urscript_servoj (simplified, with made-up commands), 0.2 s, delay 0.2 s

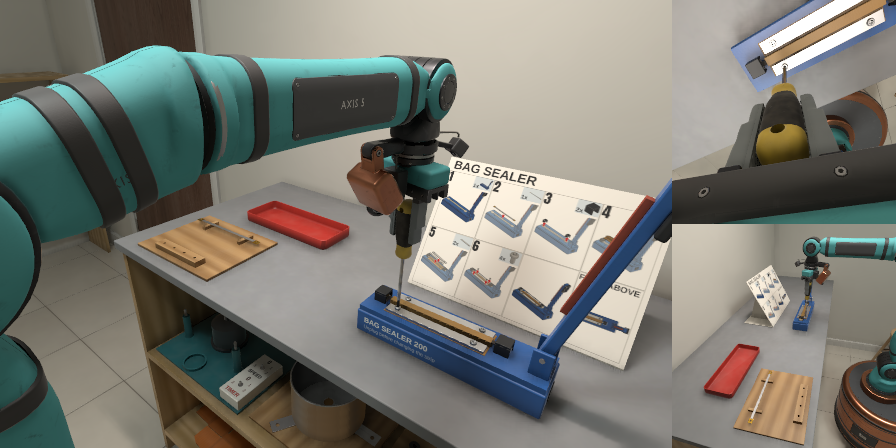R joints 19 -6 97 0 88 -168, 570 -174 223, 1 0 -100, -51 -86 -1, 31. Base. Camera -42 -281 518, 85 32 -42, 36 -93 2
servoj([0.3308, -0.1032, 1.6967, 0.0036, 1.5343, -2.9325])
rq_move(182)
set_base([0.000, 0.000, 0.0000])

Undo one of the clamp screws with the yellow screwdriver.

servoj([0.3287, -0.1026, 1.6924, 0.0001, 1.5396, -2.0994])
rq_move(254)
